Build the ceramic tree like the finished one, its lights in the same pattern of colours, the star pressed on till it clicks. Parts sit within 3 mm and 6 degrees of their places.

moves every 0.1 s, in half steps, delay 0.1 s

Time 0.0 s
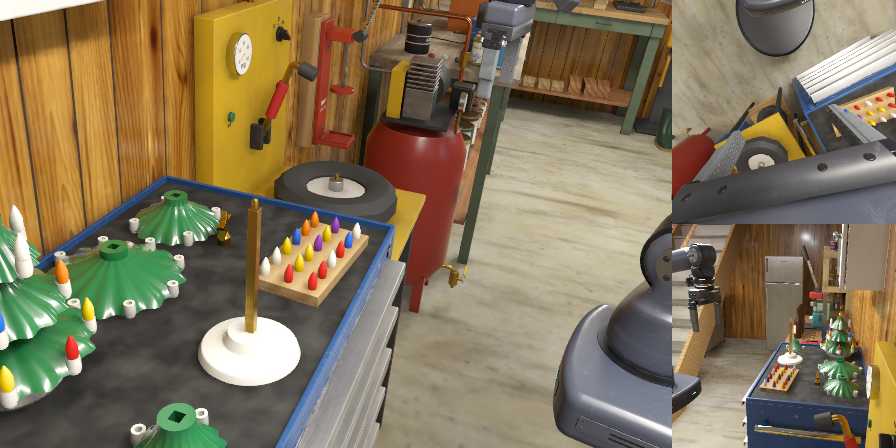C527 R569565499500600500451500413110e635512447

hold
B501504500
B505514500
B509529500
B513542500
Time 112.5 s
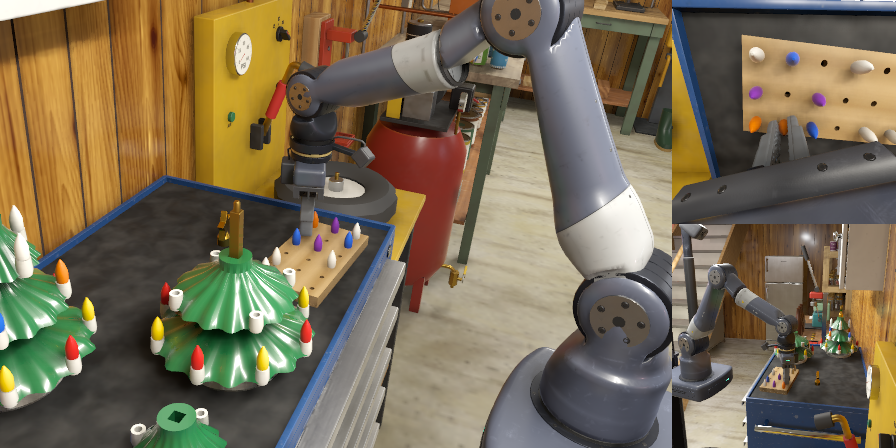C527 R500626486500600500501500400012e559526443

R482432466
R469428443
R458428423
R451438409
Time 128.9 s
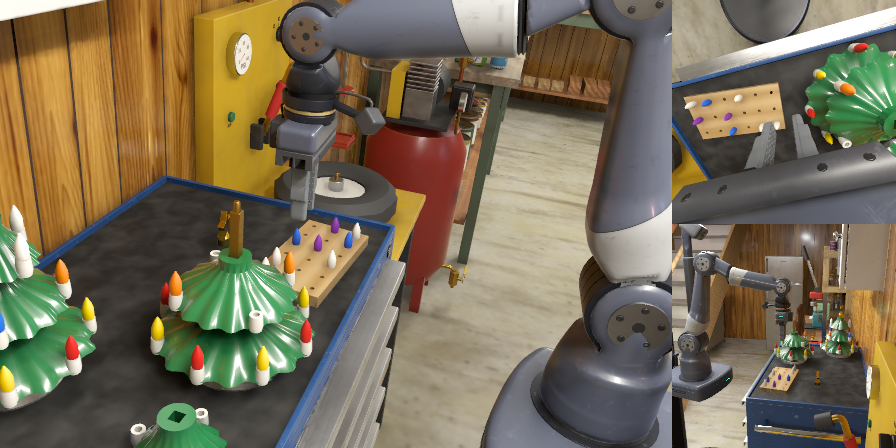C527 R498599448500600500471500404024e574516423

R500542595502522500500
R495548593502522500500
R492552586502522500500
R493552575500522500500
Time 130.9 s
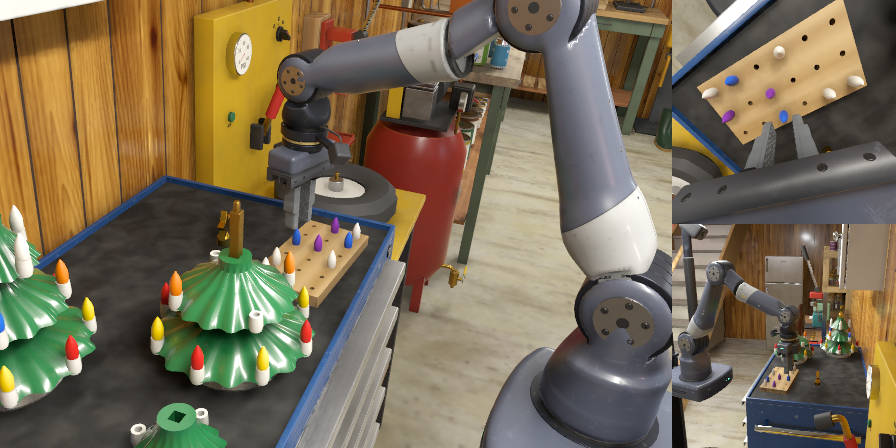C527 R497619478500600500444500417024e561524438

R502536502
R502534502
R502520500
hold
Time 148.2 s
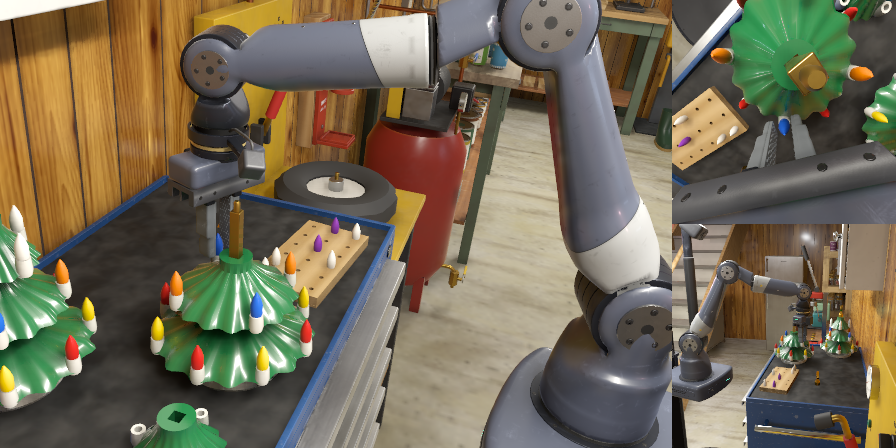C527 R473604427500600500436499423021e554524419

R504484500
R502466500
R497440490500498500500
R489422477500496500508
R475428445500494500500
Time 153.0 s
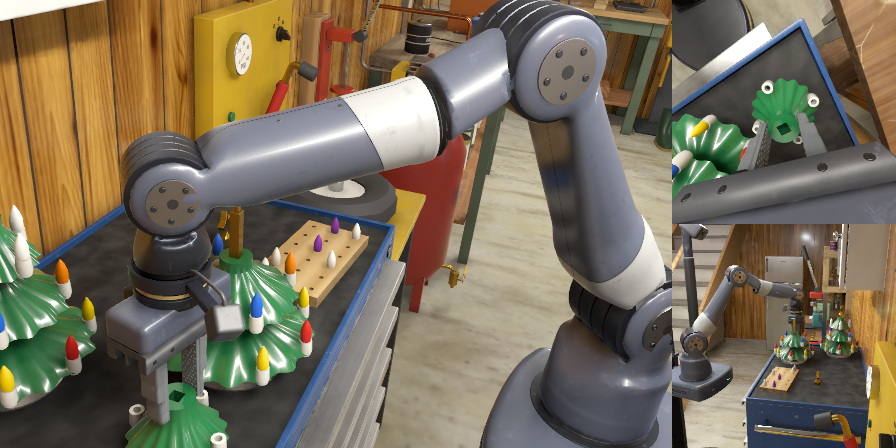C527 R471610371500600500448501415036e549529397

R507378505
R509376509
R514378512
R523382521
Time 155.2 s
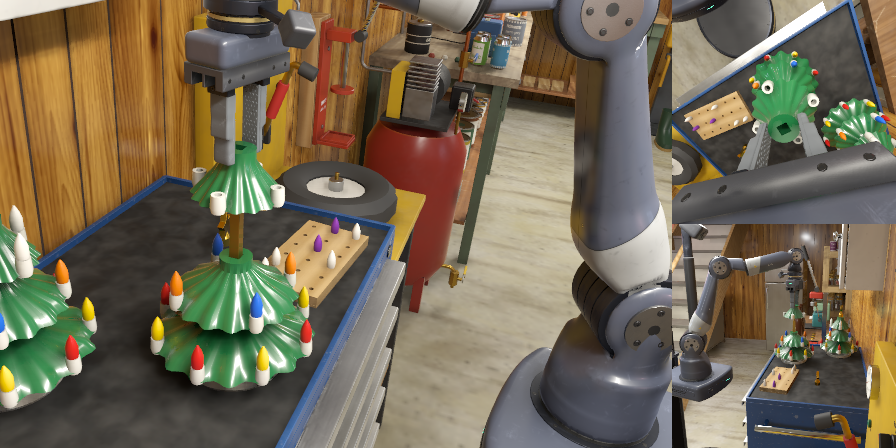C527 R480566412500600500450501413036e564519413

R502510502
R502508502
R504508501
R502508502
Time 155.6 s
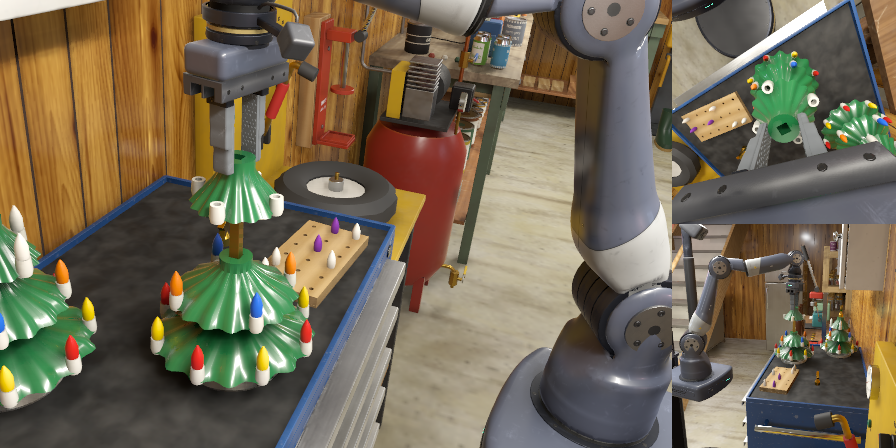C527 R480569411500600500450501413036e564519413

R502510502
R502510502
R504508501
R502508502
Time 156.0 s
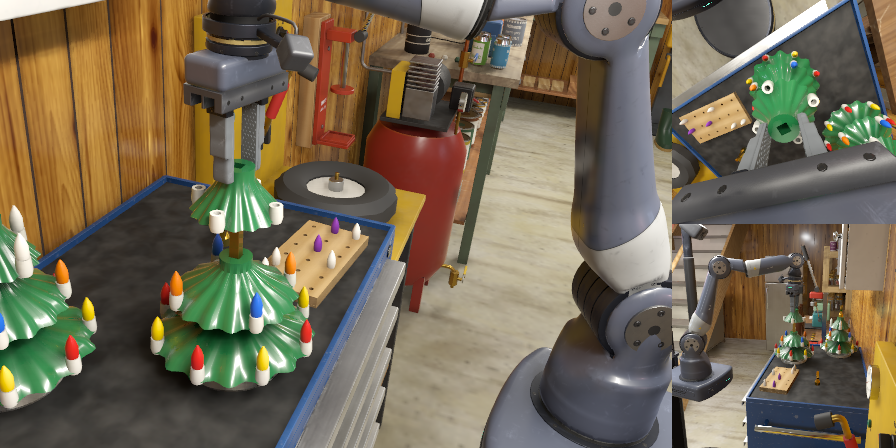C527 R480571411501600500450501413036e564519413

R502510502
R502510502
hold
R502500500
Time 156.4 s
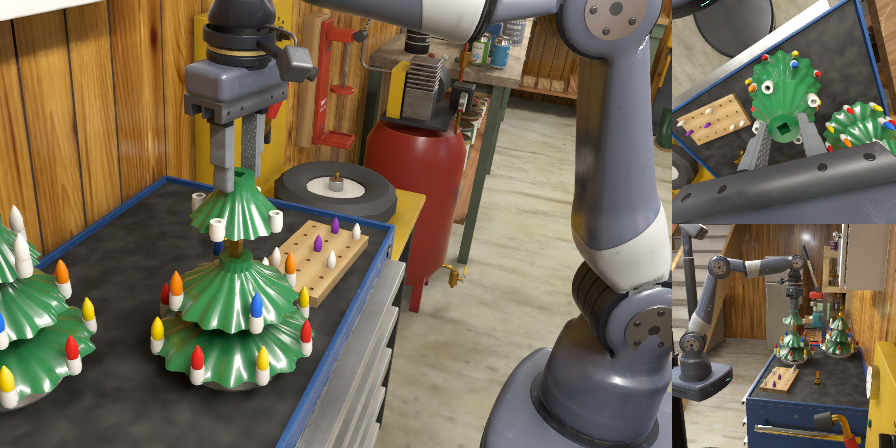C527 R480574412500600500450501413036e564519413

hold
hold
R502508500498498500500
R502520500
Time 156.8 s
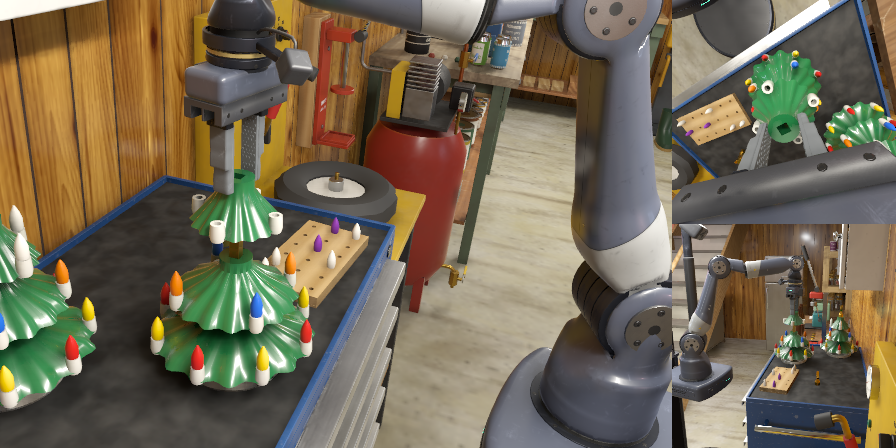C527 R480574411501600501451501413036e564519413

R502534500
R502544500
R500540500
R500526500
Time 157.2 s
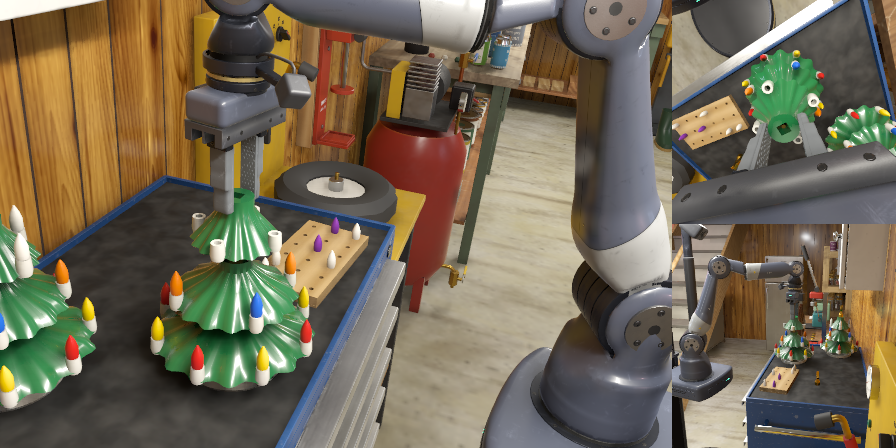C527 R480582412501600500451501413036e564519413

R502512500
hold
hold
R502498502500500500500
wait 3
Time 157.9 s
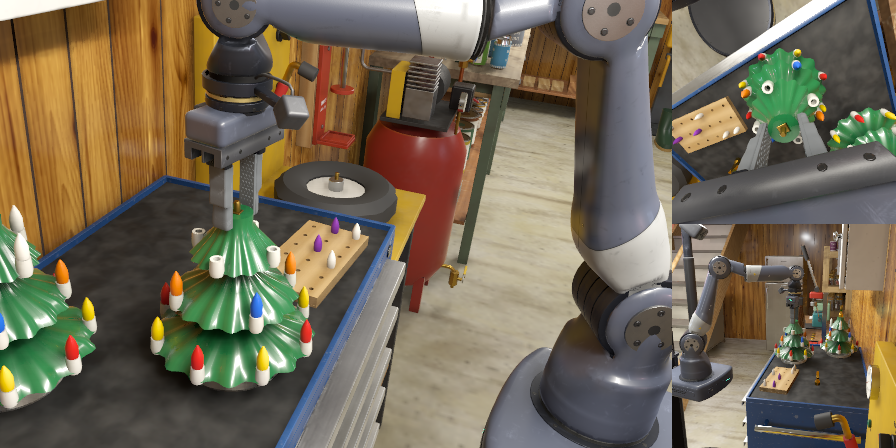C527 R480585412501600500451501413036e564519413

R502498500500500500514
hold
hold
hold
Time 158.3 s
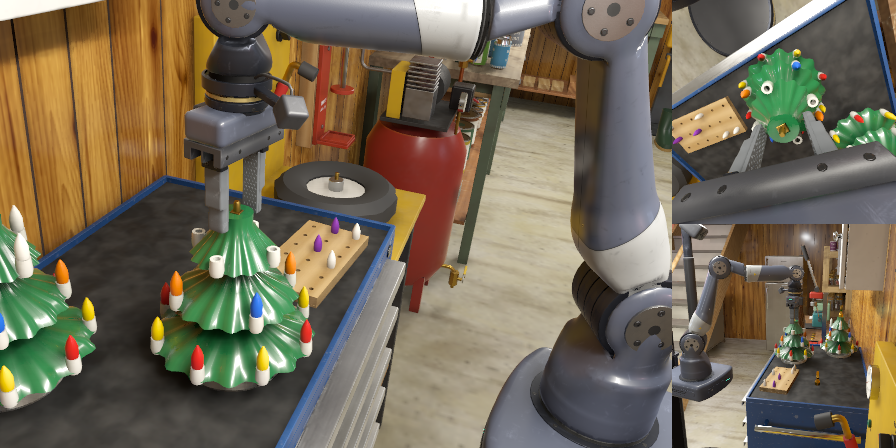C527 R480585411501600500451501413050e564519413

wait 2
R512490497
R523480493498500502495
R544468497498498502500
R561466507500496500494
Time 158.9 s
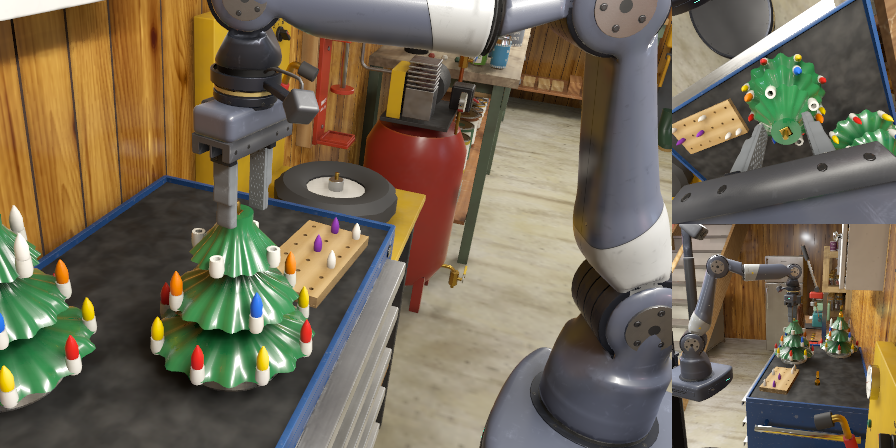C527 R483582410500600500451500413045e566518413

R571488540500494500500
R567518572500494500495
R550546595500492500500
R526564600500492500496
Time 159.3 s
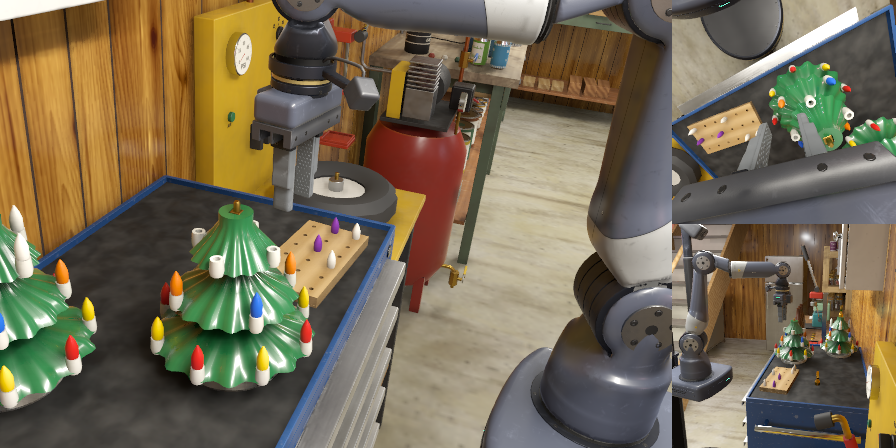C527 R497582420500600500455500411036e579514415

R498578597500492500500
R477584590500492500496
R461588579500492500500
R455590576500492500497
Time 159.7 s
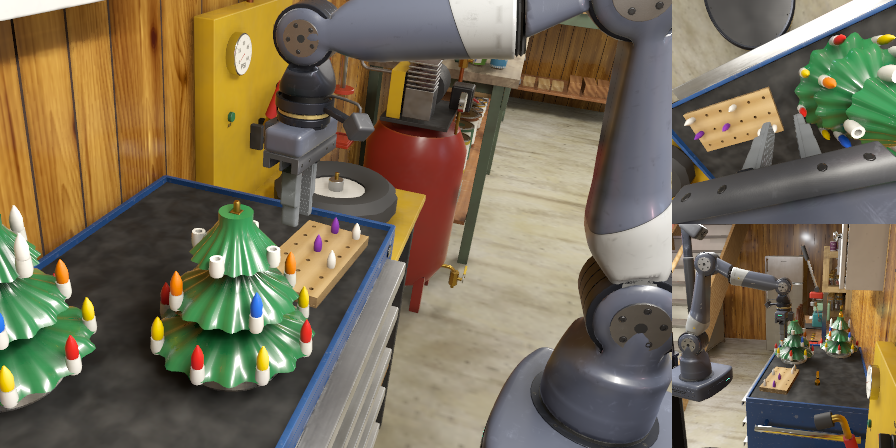C527 R495599440500600499461499408028e576515419

R459584563502492500500
R468578550502494502500
R479558529500496502500
R490538513500496502500
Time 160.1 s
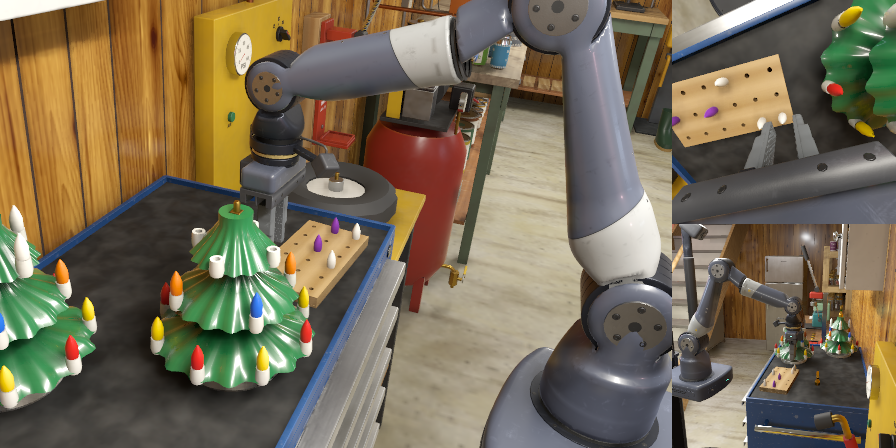C527 R487618453500600499466499406025e559523428

R499516504
hold
hold
hold
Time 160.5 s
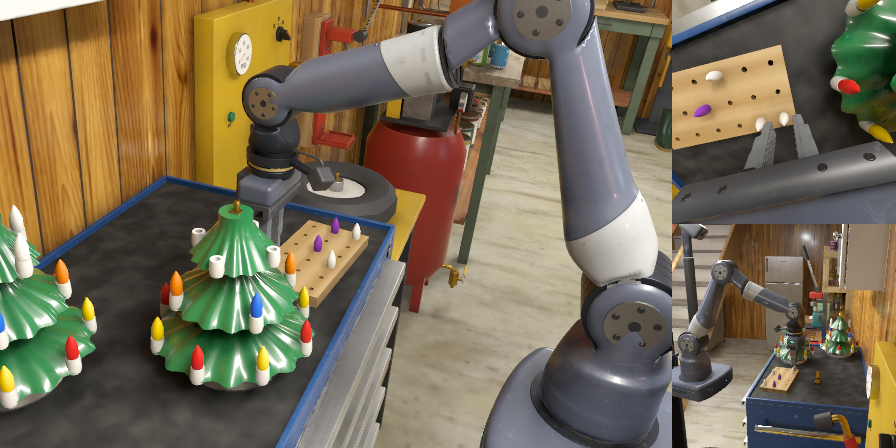C527 R487620454499600499467499406025e558523429

R500512500
R498526500
R498530502
R500528502
R500516500
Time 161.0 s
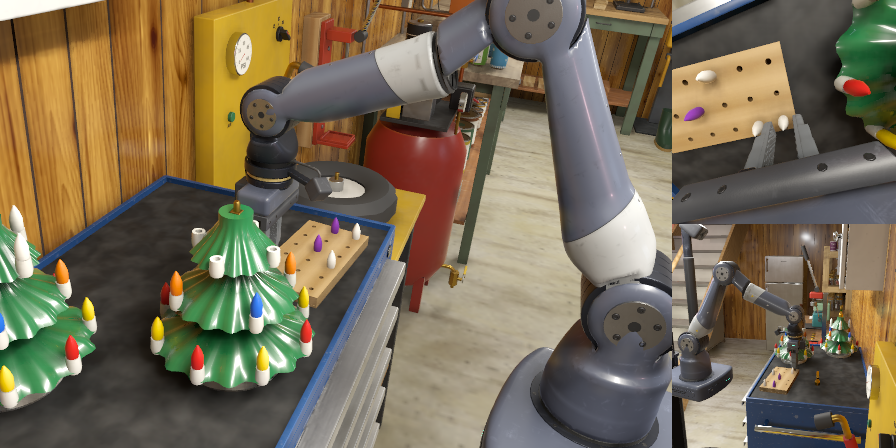C527 R486626454499600499467499406025e555525430

R502504500
hold
R502498502500500500483
hold
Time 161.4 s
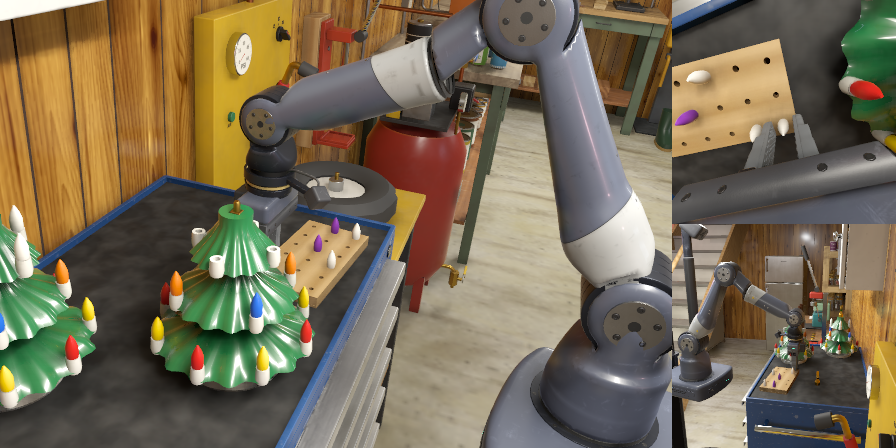C527 R486627454499600499467499406025e555525430

R502500500
hold
hold
hold
R502486500500500500495
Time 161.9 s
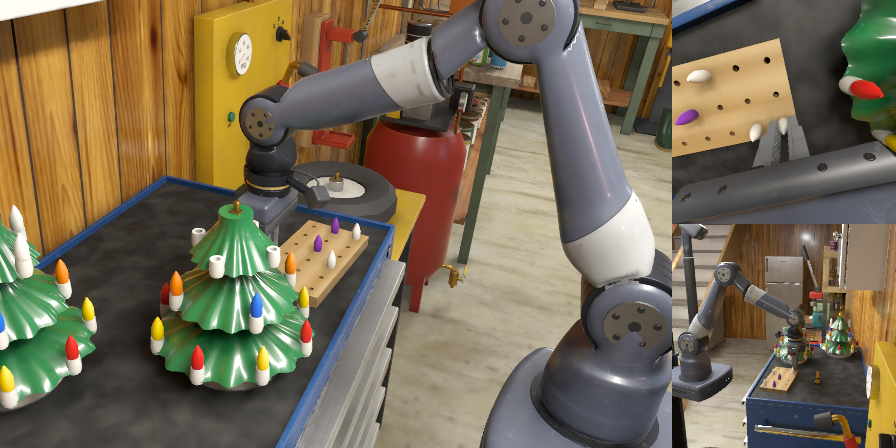C527 R486627454499600499467499406012e555525430

R502468498
R496444486
R488424471
R480408454
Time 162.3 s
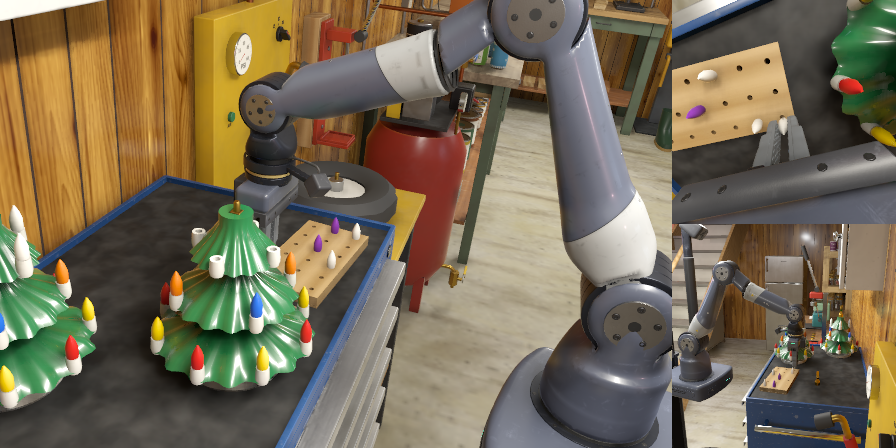C527 R486621453499600499467499406012e557523428

R473398443
R470398435
R469400431500500498500
R468404423
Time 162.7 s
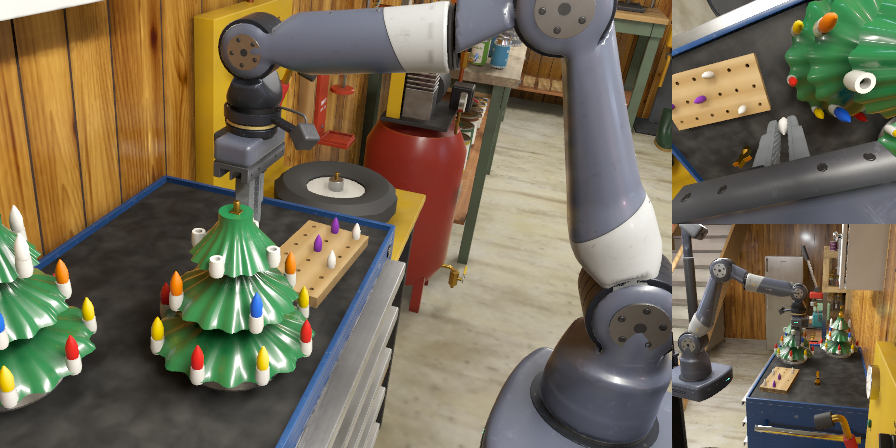C527 R480600441499600500467499406012e560521423

R468416417500500500500
R470444417
R472472421
R481498442
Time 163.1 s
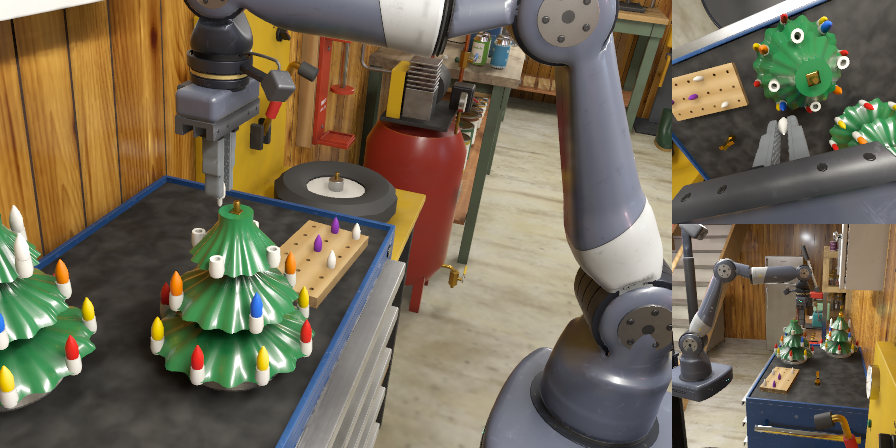C527 R472583424500600500467500406012e557522417

R490512469
R499510490
R502504498
hold
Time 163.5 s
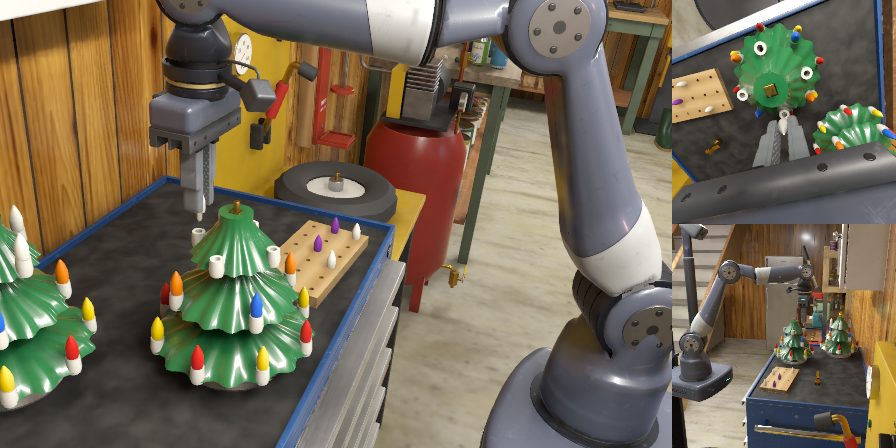C527 R469584415500600500467500406012e554524414

hold
R502502502
R502506502
R500508502
R500510502
